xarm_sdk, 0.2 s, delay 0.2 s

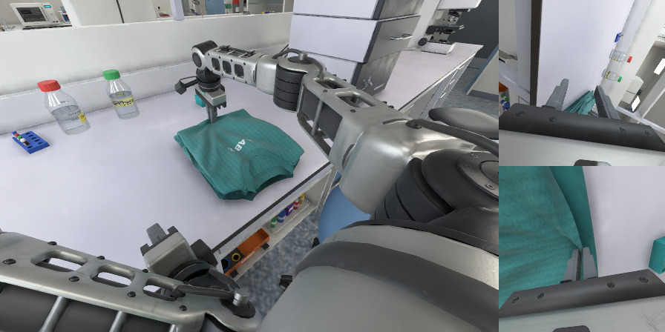R 634 -405 72, 22 -10 -97, 97 -10 22, 7. L 321 -69 73, 89 -3 -45, 45 1 89, 49. Base. Head -45 41. Camera 100 -59 396, 54 -53 -66, -70 -71 0
right.set_servo_cartesian([634.3, -405.5, 72.0, 167.0, 4.4, 83.3])
right.set_gripper_position(51)
left.set_servo_cartesian([320.7, -69.2, 73.3, 116.8, 1.4, 88.5])
left.set_gripper_position(381)
base.move(0.0, 0.0, 0.0)
head.move(-44.6, 41.2)

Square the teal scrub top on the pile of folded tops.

right.set_servo_cartesian([636.1, -405.6, 70.6, 166.6, 4.3, 83.3])
right.set_gripper_position(60)
left.set_servo_cartesian([320.9, -68.8, 73.1, 116.9, 1.4, 88.5])
